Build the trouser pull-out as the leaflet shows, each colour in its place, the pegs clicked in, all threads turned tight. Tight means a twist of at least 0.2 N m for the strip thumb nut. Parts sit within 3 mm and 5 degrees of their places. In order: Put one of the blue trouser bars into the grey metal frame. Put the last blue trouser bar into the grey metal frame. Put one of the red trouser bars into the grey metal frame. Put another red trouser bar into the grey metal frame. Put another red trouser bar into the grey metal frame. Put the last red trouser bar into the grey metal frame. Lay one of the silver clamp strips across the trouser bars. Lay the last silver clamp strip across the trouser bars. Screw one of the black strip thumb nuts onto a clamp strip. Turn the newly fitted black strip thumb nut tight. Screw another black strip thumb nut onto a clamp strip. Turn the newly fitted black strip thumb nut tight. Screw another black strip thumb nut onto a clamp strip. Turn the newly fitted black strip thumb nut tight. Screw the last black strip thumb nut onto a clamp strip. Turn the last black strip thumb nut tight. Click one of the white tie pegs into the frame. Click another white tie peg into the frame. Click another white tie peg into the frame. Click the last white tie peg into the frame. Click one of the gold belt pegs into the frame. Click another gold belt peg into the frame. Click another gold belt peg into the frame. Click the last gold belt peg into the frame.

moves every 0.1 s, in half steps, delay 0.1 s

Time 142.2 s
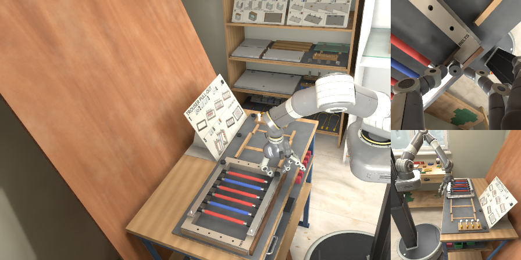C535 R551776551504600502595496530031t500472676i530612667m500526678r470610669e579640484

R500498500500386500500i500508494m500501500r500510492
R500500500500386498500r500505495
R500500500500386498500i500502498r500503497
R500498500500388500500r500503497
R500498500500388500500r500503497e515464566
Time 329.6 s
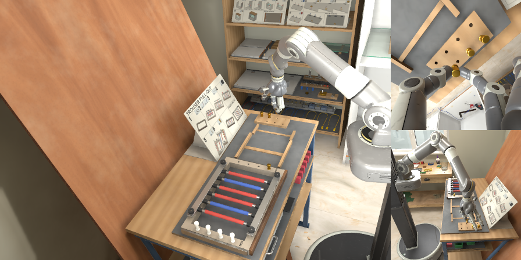C535 R571771669498600506478494597010t500482675i530608669m500515678r470608669e580645584

R452496386i500492505r500492504
R452500384i500493504r500491504
R454500386
R452500384
R452500384
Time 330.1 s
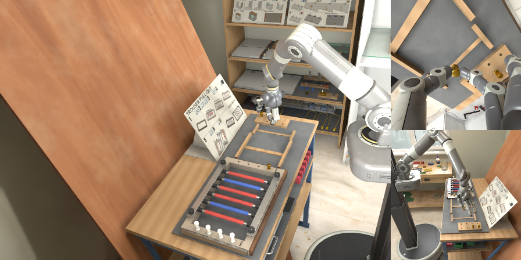C535 R557769635499600506478494597010t500482675i530597676m500515678r470596675e575633557

R454500384
R454500384e493484419
R452500384e495490417
R450500384
R454500388
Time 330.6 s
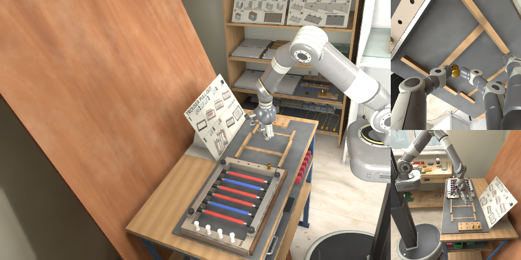C535 R546769606499600506478494597010t500482675i530597676m500515678r470595676e574629539

R457500393
R462504405
R468510424
R479518449
R491530475
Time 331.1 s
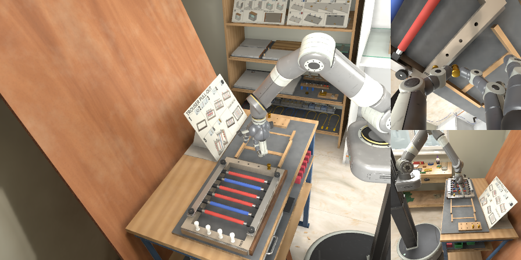C535 R535770579499600506478494597010t500482675i530597676m500515678r470595676e575628521

R497528494
R500514500
hold
hold
hold
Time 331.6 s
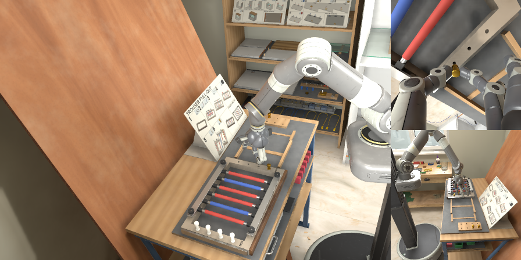C535 R533775575499600505478495597010t500482675i530597676m500515678r470595676e573631521

R500508498504500500500
R500518496508500503500
R500520496
R500518500504500500500
R500516502502500500500
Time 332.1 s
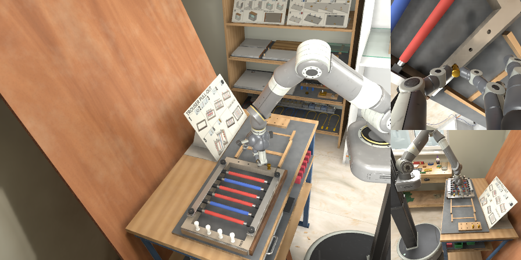C535 R533778574498600509478491597010t500482675i530597676m500515678r470595676e572632519

R500516498
R502520498
R502522498
R502520498
hold
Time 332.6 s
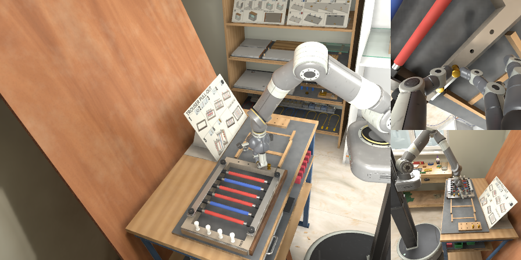C535 R533781575498599510478490597010t500482675i530597676m500516677r470595676e570634520

R500514498
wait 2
R500508498
R500504500
R500500500
R500496500
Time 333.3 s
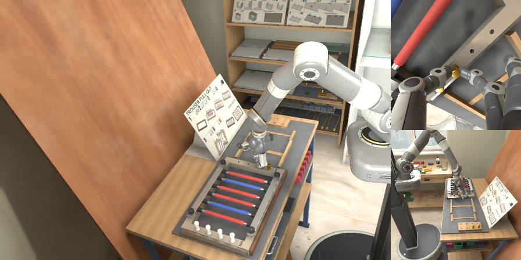C535 R533781575498600510478490597010t500482675i530597676m500516678r470595676e570633520

R500496500
hold
R500496500
hold
Rt500519491m500470485
R500498500t500507497m500489496
R500500500t500499500m500501500
Rt500498500m500502500
Rt500497500m500503500
Rt500496500m500503500
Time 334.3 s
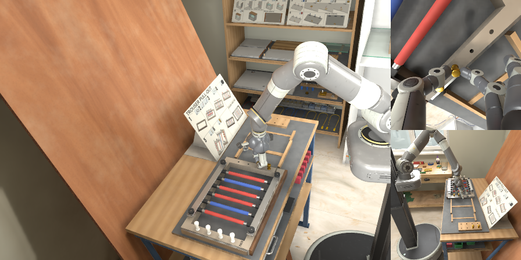C535 R533781575498600509478490597017t500479675i530597676m500519678r470595676e570633520

Rt500493500i500513492m500507500r500513493
Rt500495500i500517490m500505500r500520489
R500494500t500497500i500516490
R500472500i500516489r500516489e512488485
R502450504i500512491r500511492
R504434515r500509493
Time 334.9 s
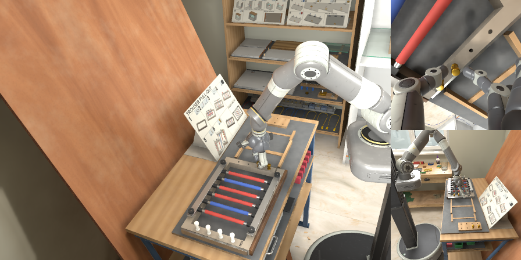C535 R533778575498600510478490597027t500473676i530615665m500524678r470615664e571632518

R512434538i500504497
R520454571498500498500i500502498
R529476602r500501499
R533492620
R537498625498500500500
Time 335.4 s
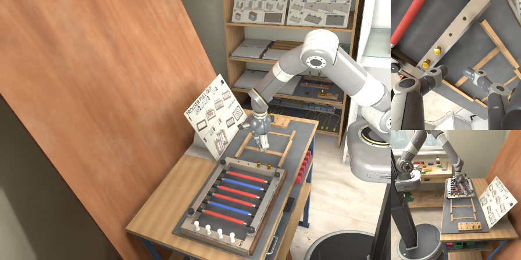C535 R538764590498600509478491597028t500473676i530624657m500524678r470624657e577626525

R537500625e487520583
R537500623498500500500e487524581
R535500624
R536500627
R539500625500500500500
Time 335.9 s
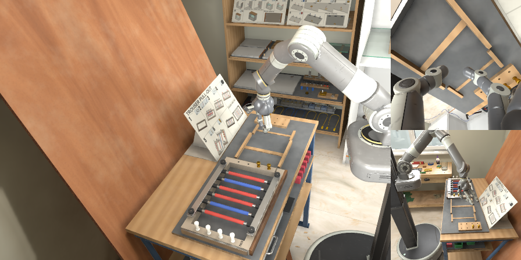C535 R547764624499600507477493597028t500473676i530625657m500524678r470625657e574631549

R537498623
R537498625
R535500624500502502500
R535502619e511552582
R532506608500500500500e512554576
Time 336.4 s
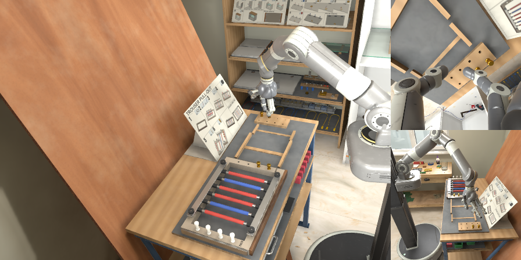C535 R558764659499600505478495597028t500473676i530625657m500524678r470625657e576642574

R523522583
R516538556
R507546529
R501542510
R500522500
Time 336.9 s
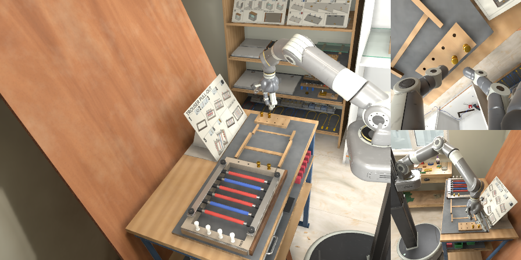C535 R564772680499600504478496597028t500473676i530625657m500524678r470625657e578656590

R500506498
hold
hold
hold
R500502500
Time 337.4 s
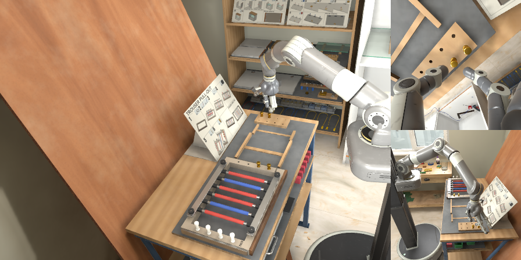C535 R564775680499600505478495597028t500473676i530625657m500524678r470625657e578657591

R500512500
R500524500
R500530500
R500532500
R500530498
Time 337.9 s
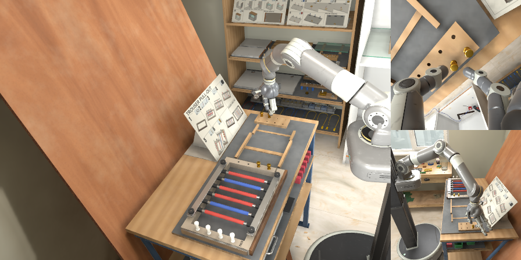C535 R564781680499600505478495597028t500473676i530625657m500524678r470625657e577661593

R500524500t500503500m500495500
R500514500t500504500
R502506500t500504500m500495500
Rt500504501m500495500
Rt500504500m500495500
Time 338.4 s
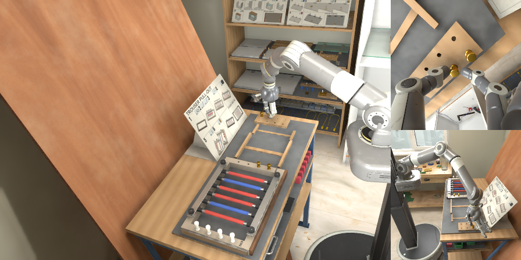C535 R564785680499600505478495597018t500477676i530625657m500519678r470625657e577663593

Rt500505500m500495500
Rt500504498i500499501m500493497r500499501
Rt500513495i500494505m500479490r500495504
Rt500522490i500493506m500466481r500493506
R500496500t500525488i500493506m500464479r500493506
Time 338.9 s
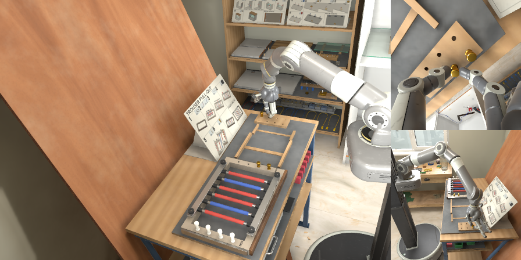C535 R564785680499600505478495597012t500480676i530622659m500515677r470622659e577663593

R500476500t500526488i500492506m500464480r500492506
R498452496t500525488i500492506r500492506
R494436483i500492506r500492506
R486434466i500492505r500492505
R471454434i500492505r500492505e482452442
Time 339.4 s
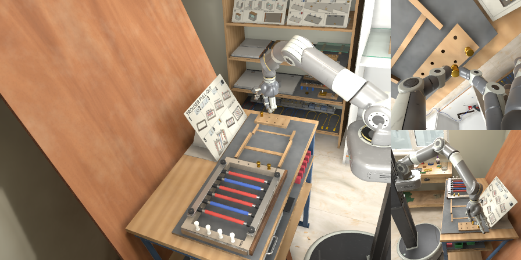C535 R563774677499600506478494597010t500481675i530611668m500515677r470611668e577656590

R460476407e474456427
R453490392i500494504r500494503
R452496386
R452500384i500497502r500496502
R450502384i500500499r500495502
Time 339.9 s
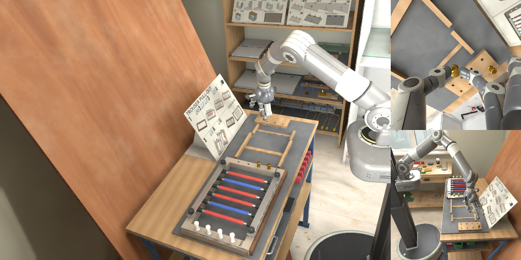C535 R551769650498600506478494597010t500481675i530601674m500515677r470601674e572643571

R450500386
R450500386i500500499r500496502e487480418
R452500384i500496502r500497501e489484418
R450500384i500494503e493486421
R450500384e496488423
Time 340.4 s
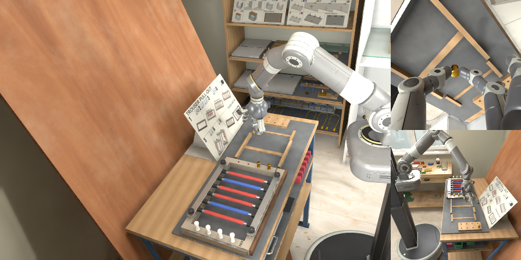C535 R538769618499600506478494597010t500481675i530599674m500515677r470595676e569636548

R454500386e498492423
R454500390
R457500397
R463506415
R473514437
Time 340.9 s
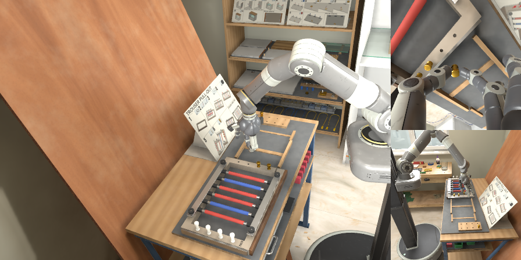C535 R525769588499600506478494597010t500481675i530595676m500515677r470594676e569633527

R486526464
R494532485
R498520498
R500506502
hold
